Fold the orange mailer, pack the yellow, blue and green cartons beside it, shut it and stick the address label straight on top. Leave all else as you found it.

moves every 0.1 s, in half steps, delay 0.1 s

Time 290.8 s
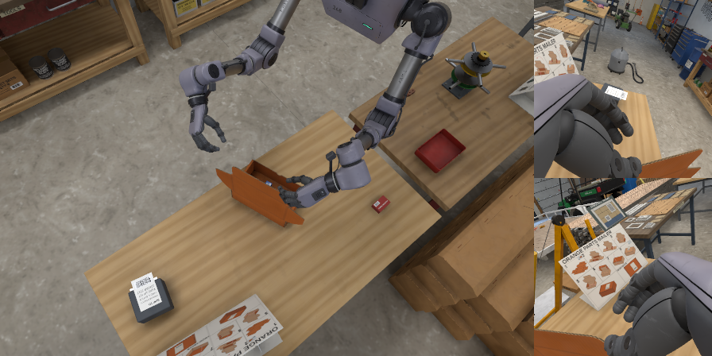C564 R469751396568562461449502414024t515528625i522566625m505566625r487567622l468568610e502745492 L525751361436562545557499582024t515473625i522434626m505434626r487433622l468432609e608752425

B503500511
hold
hold
hold
hold
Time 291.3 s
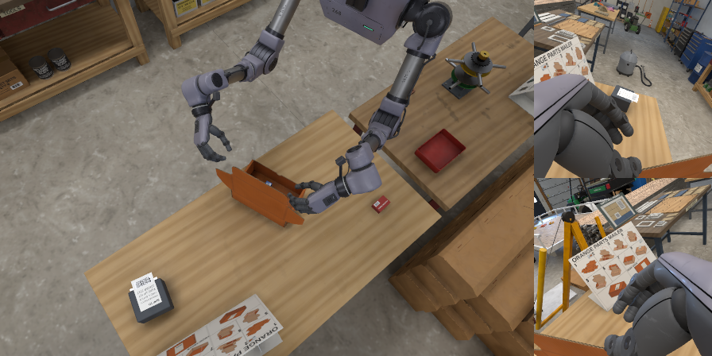C564 R471751392569562463452502413024t515528625i522566625m505566625r487567622l468568610e502745489 L528752358434562543554499584024t515473625i522434626m505434626r487433622l468432609e609752425

hold
R500502500 L500502500
R500512500e500512500 L500512500e500512500
R500528500e500528500 L500528500e500530500
R501542502e500540500 L501542502e500540500
R500548500e501542502 L500548500e501542502
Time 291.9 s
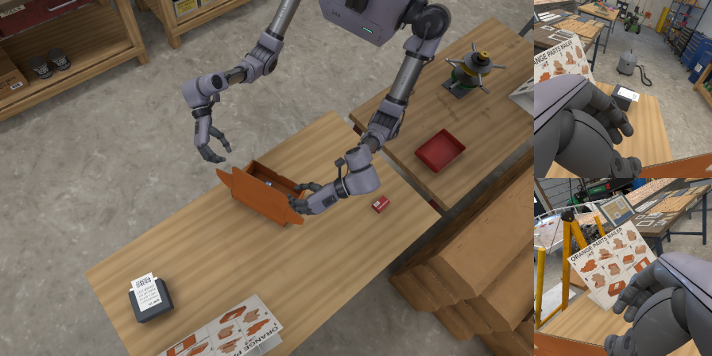C564 R471754392569562463452502413024t515528625i522566625m505566625r487567622l468568610e502748489 L528755358434562543554499584024t515473625i522434626m505434626r487433622l468432609e609755425

R500548500e501542502 L500550500e501542502
R500540500e500540500 L500542500e500540500
R500526500e499538498 L500526500e499538496
hold
hold
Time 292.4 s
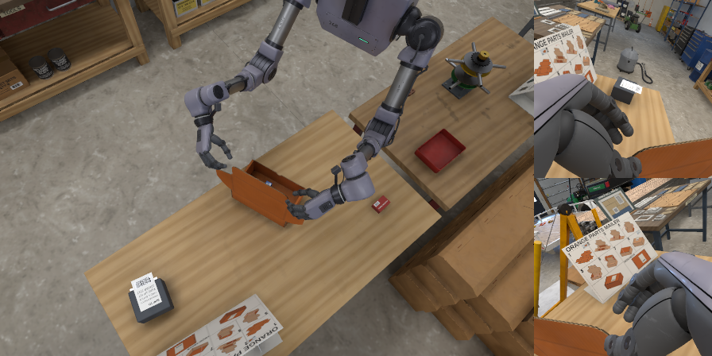C564 R471766392569562463451502413024t515528625i522566625m505566625r487567622l468568610e502760489 L528766358434562543554499584024t515473625i522434626m505434626r487433622l468432609e609767425

hold
hold
hold
R516516491t500503500i500498500m500497500r500497500l501496500 L486516510t500495500i500504500m500504500r500503500l501503500
R532528482t500506500i500496500m500495500r500495500l501494500 L471530521t500493500i499506500m500506500r500505500l501505500
